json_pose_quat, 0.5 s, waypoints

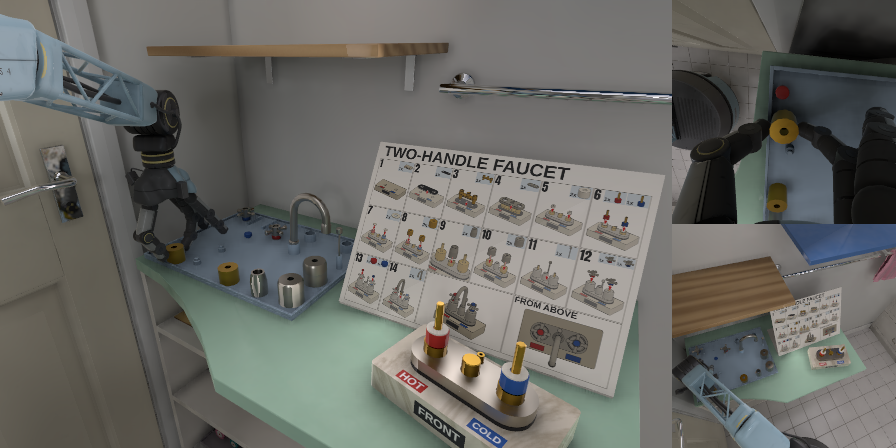R 657 358 861, -1 1 -100, 99 11 -1, 33, tips 0 -29 176, 30 111 168, 0 27 178, -30 113 166. Camera 249 -393 1250, 72 56 -40, 61 -79 -1
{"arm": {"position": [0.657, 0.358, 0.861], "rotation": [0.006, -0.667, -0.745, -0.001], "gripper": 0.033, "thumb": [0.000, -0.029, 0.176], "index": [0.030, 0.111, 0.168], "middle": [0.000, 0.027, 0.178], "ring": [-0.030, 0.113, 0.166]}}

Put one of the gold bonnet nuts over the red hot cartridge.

{"arm": {"position": [0.657, 0.355, 0.872], "gripper": 0.019, "thumb": [0.000, -0.017, 0.172], "index": [0.030, 0.107, 0.171], "middle": [0.000, 0.008, 0.171], "ring": [-0.030, 0.105, 0.172]}}
